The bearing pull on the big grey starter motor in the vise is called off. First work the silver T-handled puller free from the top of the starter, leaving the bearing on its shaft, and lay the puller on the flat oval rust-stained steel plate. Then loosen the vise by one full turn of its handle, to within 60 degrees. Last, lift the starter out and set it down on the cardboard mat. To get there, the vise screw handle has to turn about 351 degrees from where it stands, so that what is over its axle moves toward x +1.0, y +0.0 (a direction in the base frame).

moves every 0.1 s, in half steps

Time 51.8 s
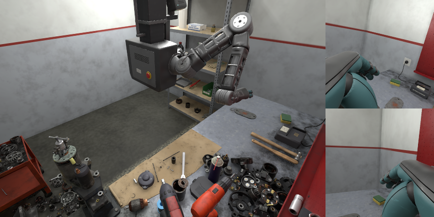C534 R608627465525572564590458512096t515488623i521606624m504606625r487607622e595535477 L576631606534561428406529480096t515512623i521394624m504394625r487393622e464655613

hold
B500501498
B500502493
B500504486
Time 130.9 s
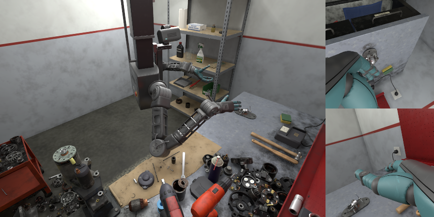C534 R597648473526560576596478485051t573566601i525632608m504632620r485618617e493682418 L599641592589466469468406511096t515512623i521394624m504394625r487393622e490654671

Rt490521483i501507493
Rt494504498i498497503m500500499
Rt498489509i492472521m500470518r500488510
Rt490477514i490438529m500419514r502442520
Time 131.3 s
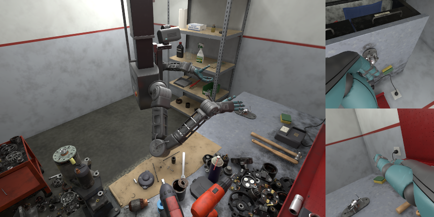C534 R597648473526560576596478485025t560598579i523633607m504643611r483640602e493682418 L599641592589466469468406511096t515512623i521394624m504394625r487393622e490654671

Rt479464510i493424520m501404480r506406494
Rt467457498i499435504m502430452r507419458
Rt472466492i501467498m502472462r505458452
Rt484480494m501494485
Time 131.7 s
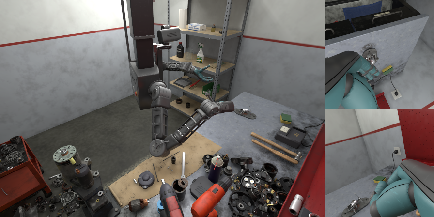C534 R597648473526560576596478485000t530552585i517554626m506545581r490541578e493682418 L599641592589466469468406511096t515512623i521394624m504394625r487393622e490654671

Rt492492498i500498499m501498493
Rt497498499i500496499m500500495r500500494
Rt498499499 B500500498
Rm500500499 B500500494
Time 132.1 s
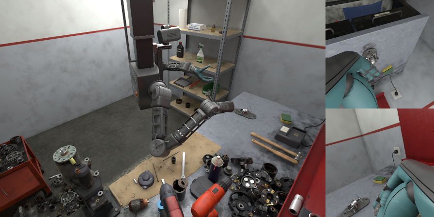C534 R596648473526560576596478484000t522545581i517549625m506544575r490540567e492682418 L599641592589466468468406511096t515512623i521394624m504394625r487393622e490654671

Ri500499500 B500500489
Rt500500499 B499500483
B499500477
B500501471
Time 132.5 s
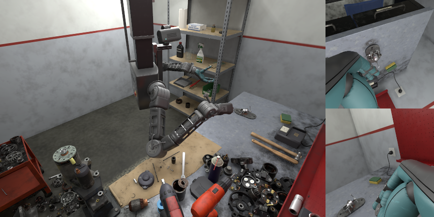C534 R593648467529560575596478480000t521544580i517547624m506543574r490540566e487682417 L601641586587466464468406513096t515512623i521394624m504394625r487393622e495654669

B500501466
B500500461
B500500456
B500501451
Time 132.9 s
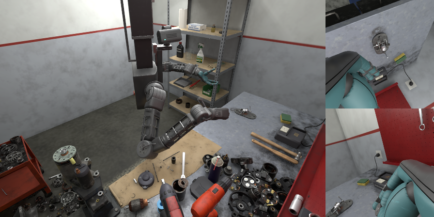C534 R584648453537560571593478470000t521544580i517547624m506543574r490540566e473682416 L606641571583466455470406516096t515512623i521394624m504394625r487393622e510654665

B499501446
B499501442
B499501438
B499501433
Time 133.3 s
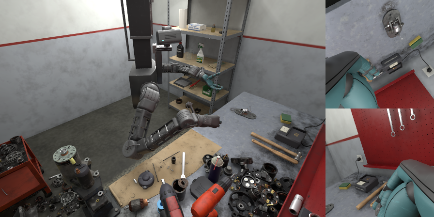C534 R571648438547560565587478457000t521544580i517547624m506543574r490540566e452682417 L609641551575466444473406520096t515512623i521394624m504394625r487393622e530654657

B499501429
B499501426
B499501424
B498502421
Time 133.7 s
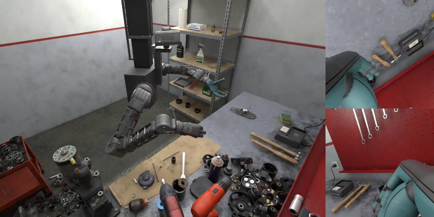C534 R544648416561560552575478437000t521544580i517547624m506543574r490540566e427682423 L608641518560466428478406526096t515512623i521394624m504394625r487393622e553654641

R500500500 B498502418
B498501415
B498501414
B498501413
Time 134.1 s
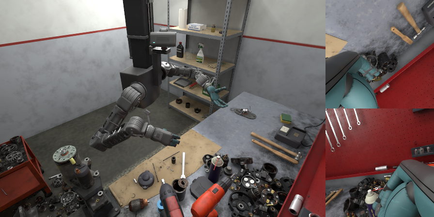C534 R511648402572560536557478421000t521544580i517547624m506543574r490540566e399682437 L597641484541466415485406531096t515512623i521394624m504394625r487393622e575654618

B498501412
B498501410
B498500410
B497500410
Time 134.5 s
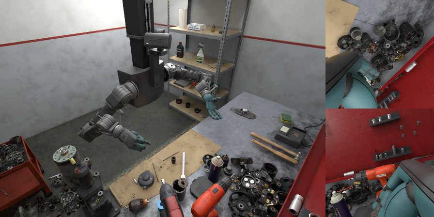C534 R474648395579560516535478409000t521544580i517547624m506543574r490540566e374682458 L578641453518466408494406534096t515512623i521394624m504394625r487393622e591654587

B497500410
B497500411
B498500412
B498500414
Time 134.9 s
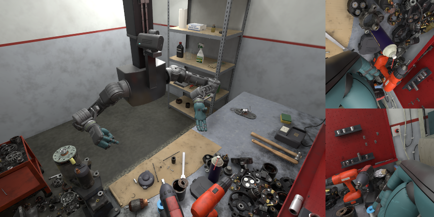C534 R435648398580560495511478403000t521544580i517547624m506543574r490540566e355682484 L551641427493466406503406534096t515512623i521394624m504394625r487393622e598654554

B498500415
B498500418
B498499420
B498499423
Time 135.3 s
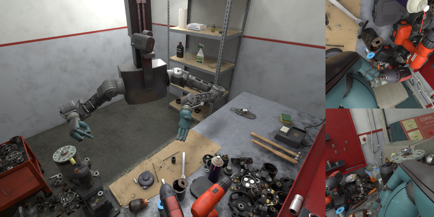C534 R401648410577560476487478403000t521544580i517547624m506543574r490540566e344682513 L521641410471466411511406532096t515512623i521394624m504394625r487393622e596654522

B499500426
B499500429
B499499432
B499499436
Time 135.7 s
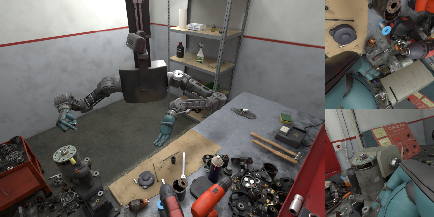C534 R375648426570560461467478408000t521544580i517547624m506543574r490540566e341682538 L492641401453466419517406530096t515512623i521394624m504394625r487393622e589654495

B499499441
B499500446
B499500450
B500499455
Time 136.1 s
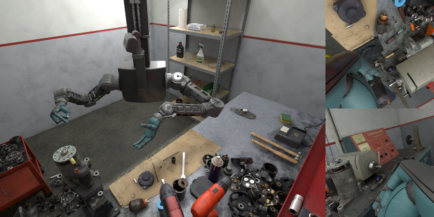C534 R357648442563560450453478415000t521544580i517547624m506543574r490540566e341682558 L469641399440466427522406526096t515512623i521394624m504394625r487393622e579654476

B500499460
B499500465
B499500470
B500500476
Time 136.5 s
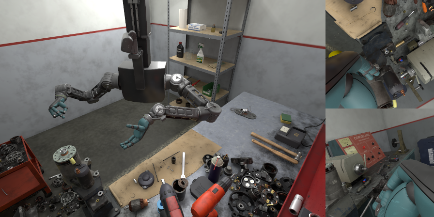C534 R347648454557560444444478420000t521544580i517547624m506543574r490540566e343682571 L453641399433466434524406524096t515512623i521394624m504394625r487393622e572654464

B500500482
B500500487
B500499493
hold
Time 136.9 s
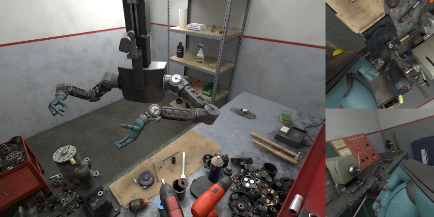C534 R343648459555560441441478422000t521544580i517547624m506543574r490540566e345682576 L447641400430466437525406523096t515512623i521394624m504394625r487393622e568654459

hold
hold
R506536473501502496500
R510568443500504492500
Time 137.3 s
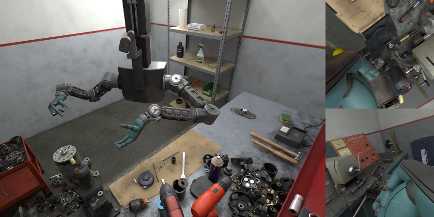C534 R343650457555559441440479423000t521544580i517547624m506543574r490540566e345682576 L447641400430466437525406523096t515512623i521394624m504394625r487393622e568654460

R512586429501506490500
R514586431501506490500
R512586431503506490500
R512586431503506490500
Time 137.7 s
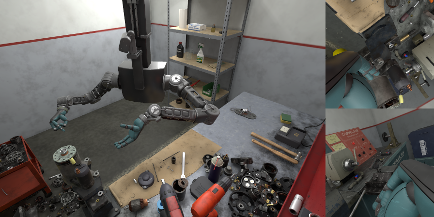C534 R346668442557556440436485425000t521544580i517547624m506543574r490540566e344684571 L447641400430466437525406523096t515512623i521394624m504394625r487393622e568654460

R512584431500508492500
R512586431500508492500
R512586431503506490500
R512584431503506490500
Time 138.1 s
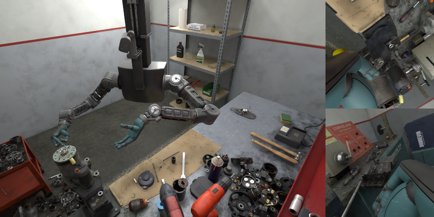C534 R349686427558553438432490427000t521544580i517547624m506543574r490540566e346690562 L447641400431466437525406523096t515512623i521394624m504394625r487393622e568654459

R510584430500506492500
R512586431500506492500
R512586431503506490500
R514582429503508490500
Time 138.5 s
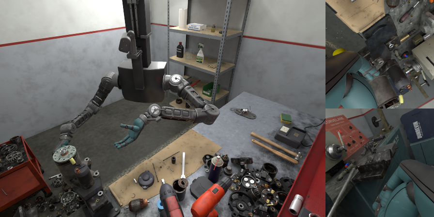C534 R351704412559550437429496430000t521544580i517547624m506543574r490540566e351697549 L447641400431466437525406523096t515512623i521394624m504394625r487393622e568654460

R520570423500506492500
R530554419500506494500
R537522421501504496500
R541498429
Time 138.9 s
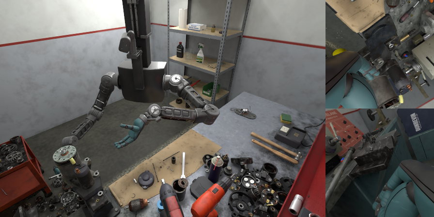C534 R357715396560547435426500432000t521544580i517547624m506543574r490540566e360702534 L447641400431466437525406523096t515512623i521394624m504394625r487393622e568654460

R535486443
R526486460
R514492479
hold
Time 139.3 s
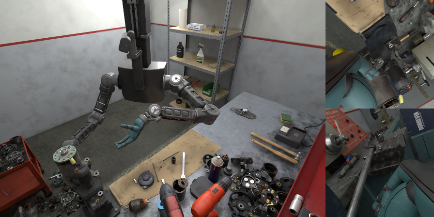C534 R364712387560547435426500433000t521544580i517547624m506543574r490540566e365703524 L447641400430466437525406523096t515512623i521394624m504394625r487393622e568654460

R500500500
hold
hold
hold
R499500502
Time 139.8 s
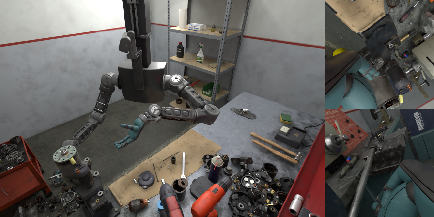C534 R364712387559547435426500433000t521544580i517547624m506543574r490540566e365703524 L447641400430466437525406523096t515512623i521394624m504394625r487393622e568654460

hold
R499502502
hold
hold
hold
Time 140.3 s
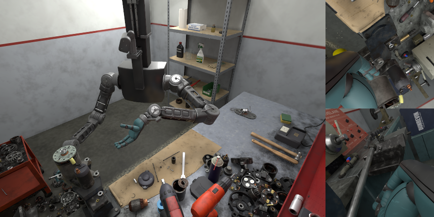C534 R363713387559547435426500433000t521544580i517547624m506543574r490540566e365703525 L447641400430466437525406523096t515512623i521394624m504394625r487393622e568654460

R497482497
R495464496
R495452496
R498450499
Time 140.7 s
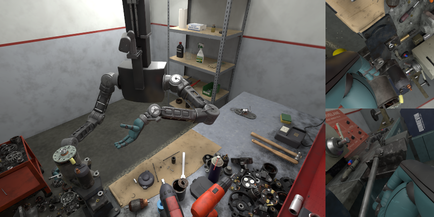C534 R363707386559547435426500433000t521544580i517547624m506543574r490540566e364702523 L447641400430466437525406523096t515512623i521394624m504394625r487393622e568654460

R505442504
R512434510
R524422519e495498503
R538418528e498500506
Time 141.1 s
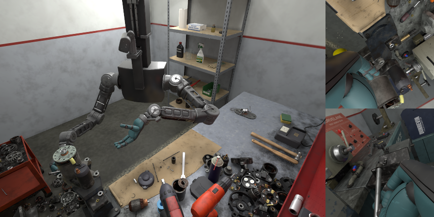C534 R364694389559547435426500433000t520545580i517547624m506543574r490540566e363702523 L447641400430466437525406523096t515512623i521394624m504394625r487393622e568654459

R552428536
R560440546
R563458556
R568474561
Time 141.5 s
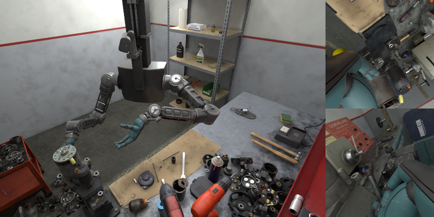C534 R376681398559547435426500433000t521544580i517549625m506543574r490540566e366704527 L447641400430466437525406523096t515512623i521394624m504394625r487393622e568654460

R569492564
R569510564
R566530559
R561544555
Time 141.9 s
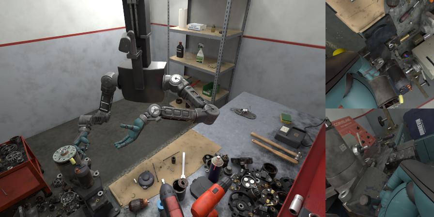C534 R389683411559547435426500433000t521544580i517550625m506543574r490540566e374708537 L447641400430466437525406523096t515512623i521394624m504394625r487393622e568654460

R555558549i501496499
R549570541i501494498e533506572
R539582532i500494498
R529592521i500493498
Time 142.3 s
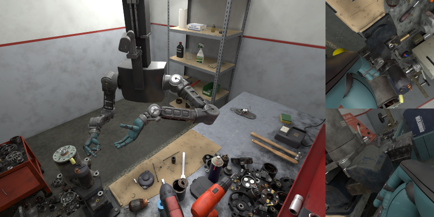C534 R397694419559547434426499433000t519544580i517554626m506543574r490540566e381710552 L447641400430466437525406523096t515512623i521394624m504394625r487393622e568654460

R513596506i500496499
R493594494i501496499
R476590483i501495498
R468584474
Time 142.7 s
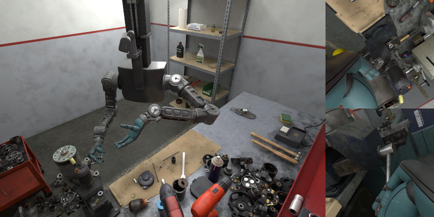C534 R398716419559547435426500433000t521544580i518545624m506543574r490540566e383710557 L447641400430466437525406523096t515512623i521394624m504394625r487393622e568654460

R457572463
R448562456i500499500
R438546447i500501500
R433532443i499501501e439486443
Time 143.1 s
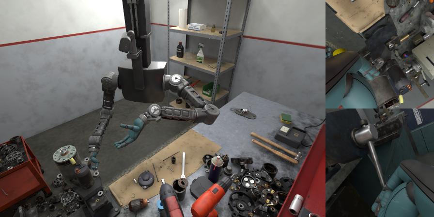C534 R388729410559547435426500433000t521544580i518542622m506543574r490540566e376709549 L447641400430466437525406523096t515512623i521394624m504394625r487393622e568654460

R430512438i499503501
R428496438i499504502
R432476439i499504502
R437462444i499504502
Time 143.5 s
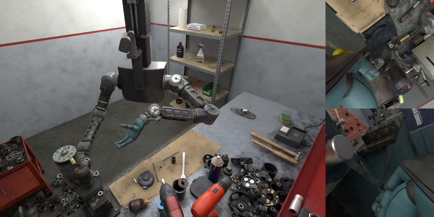C534 R374729398559547435426500433000t521544580i518545623m506543574r490540566e363704537 L447641400430466437525406523096t515512623i521394624m504394625r487393622e568654460

R444444450i498506502
R452434457
R466432467i498506502
R478438477i499504501
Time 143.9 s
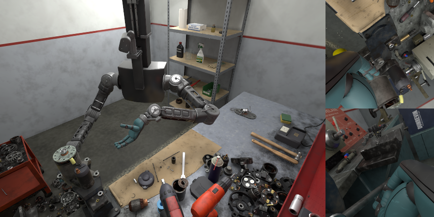C534 R364717389559547435426500433000t521544580i517549625m506543574r490540566e355698528 L447641400430466437525406523096t515512623i521394624m504394625r487393622e568654460

R487450486
R494462492i499502500
R499478496
hold
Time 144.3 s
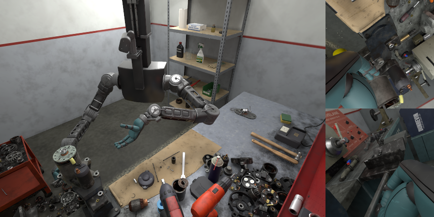C534 R362709387559547435426500433000t521544580i517548625m506543574r490540566e353696526 L447641400430466437525406523096t515512623i521394624m504394625r487393622e568654460

Ri499504501
hold
R499500502 L496502499
R484502518 L485514496
R466504538e466484540 L469530491
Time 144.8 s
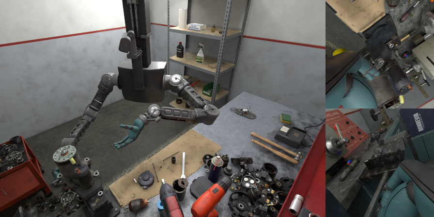C534 R361709388559547434426500433000t521544580i517549625m506543574r490540566e352696527 L446642399430466437525406523096t515512623i521394624m504394625r487393622e567655459

R458496552499500498500i499502501 L461538491
R462478553497498495500i500501500 L459538492
R480444540492498491500i500499500 L461538491
R496414528487496488500 L462538489
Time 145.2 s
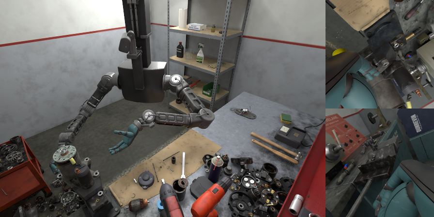C534 R354703399561543434426500432000t521544580i517549625m506543574r490540566e344691538 L438650398430466437525406523096t515512623i521394624m504394625r487393622e560660456

R507400521485496485500i500498500 L462536489
R507398519485496485500 L461536491
R507398519485496485500 L463538491
R510400515485496485500 L463538491
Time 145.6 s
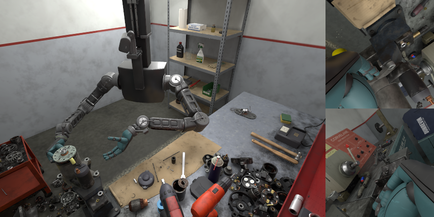C534 R355682403567529431428500430000t521544580i517547624m506543574r490540566e340687542 L430658395430466437525406523096t515512623i521394624m504394625r487393622e552665455

R522404502485496485500e494494492 L461538491
R537410488484496485500e508506471 L463536491
R553422467482496482500 L477522493
R564436452482496482500 L494508498502500499500
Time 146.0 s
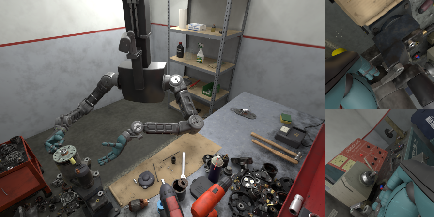C534 R362662401571514431430500428000t521544580i517546624m506543574r490540566e342689537 L422664394430466437525406523096t515512623i521394624m504394625r487393622e545669454

R571446441484496485500 L502500499
R566452444485496487500 L502498499500500500500
R542468464490498491500
R516488488
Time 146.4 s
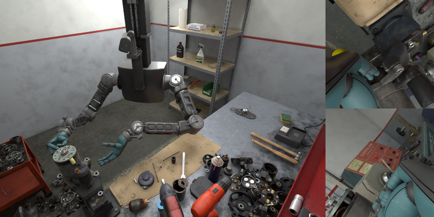C534 R375652391573501432432499427000t521544580i517546624m506543574r490540566e352694522 L423665393430466437525406522096t515512623i521394624m504394625r487393622e545669454

hold
hold
hold
hold
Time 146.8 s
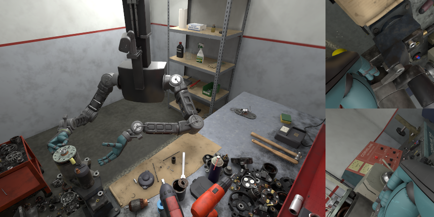C534 R375652390573500432432500427000t521544580i517546624m506543574r490540566e352694522 L423665394430466437525406522096t515512623i521394624m504394625r487393622e545669454

Rt499500503i499506502m500500501
Rt497496519i497528504m499504512r500500506
Rt497476539i497555499m498527535r498509528
Rt496445536i502570485m498565537r496547547
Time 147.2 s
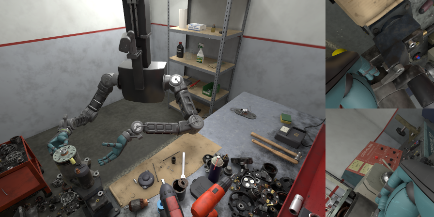C534 R375652390573500432432500427006t519540601i515572629m505549591r490540576e352694522 L423665394430466437525406522096t515512623i521394624m504394625r487393622e545669454

Rt496425506i503555481m499578519r496581533
Rt497445491i505529484m500556500r498575509
Rt498471485i503508493r502545491
Rt500488490i503505495m500510495
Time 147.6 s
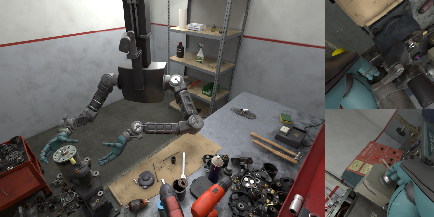C534 R375652390573500432432500427096t515468611i519626611m504625611r486623608e352694522 L423665394430466437525406522096t515512623i521394624m504394625r487393622e545669454

Rt500496495r501508496
hold
Lt500501500i500498500
Lt500507497i500492496m500495498r500498499
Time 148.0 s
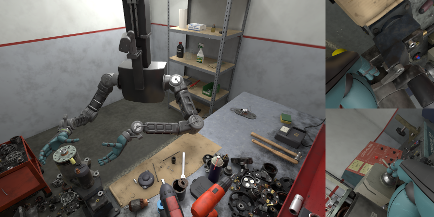C534 R375652390573500432432500427096t515464606i521629607m504630608r487631605e352694522 L423665394430466437525406522096t515512623i521394624m504394625r487393622e545669454

Lt498514492i500483490m500489493r500491495
Lt500520488i500479485m500481487r500487492
Lt500517487m500481486r500480486
Lt501511490i500490490m500488490r500486489
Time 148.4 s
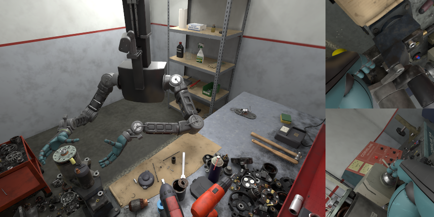C534 R375652390573500432432500427096t515464606i521630607m504630608r487631605e352694522 L423665394430466437525406522096t515532612i521375612m504375613r487379613e545669454

Lm500494495r500491492
Lr500496496
hold
R512500489t500504505i500495505m500495505r500494505 L495500496
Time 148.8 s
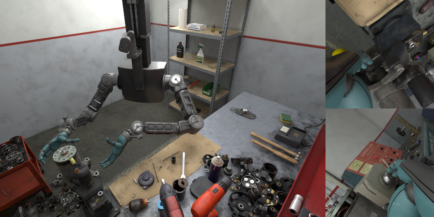C534 R375652390573500432432500427096t515464606i521630607m504630608r487631605e352694522 L423665394430466437525406522096t515536606i521370608m504370608r487369605e545669454

R531500472 L487498488
R546500455i500495504m500495504r500494505 L482498482
R552500448t500503502i500494504m500495504r500495504 L480498482
R549500452t500503502i500495504m500495504r500495504 L478498483
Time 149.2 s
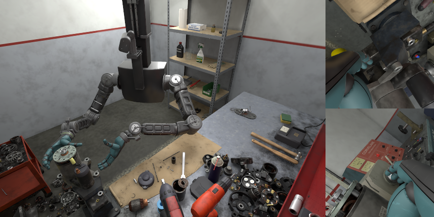C534 R384652382573500432432500427096t515468611i521623612m504624613r487624611e360696513 L420664391430466437525406523096t515536606i521370607m504370608r487369604e542668453

R546500457t500503503i500496504m500495504r500495504 L478498483
R540500464t500503502i500496503m500495504r500495504 L478498483
R534500470t500503502i500494504m500495504r500495504 L482498484
R523500479t500503501i500494504m500495503r500494504 L483498487
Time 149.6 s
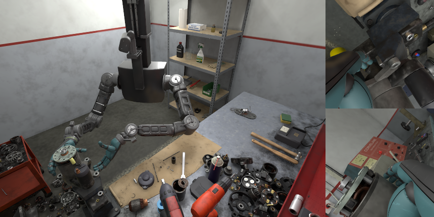C534 R392652374573500432432500427096t515473614i521617617m504618619r487617616e367696505 L415664387430466437525406523096t515536606i521370607m504370608r487369604e537667451

R511500491t500504502i500495503m500494503r500494504 L485498487
Rt500504502i500494503m500494503r500493503 L487500488
Rt500504503i500494503m500495503r500493503 L488498490
Rt500504503m500496503r500494502 L488498490
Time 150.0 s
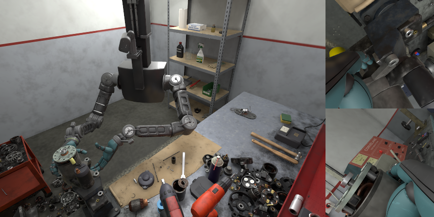C534 R394652373573500432432500427096t515477617i521611621m504611622r487610620e369696504 L413664385430466437525406522096t515536606i521370607m504370608r487369604e534666450

Rt500504502i500497502m500496502r500496501 L488498490
Rt500504502i500497502m500495502r500494501 L490500491
Rt500506503i500496502m500495501r500494500
Ri501500500m500496501r500495500
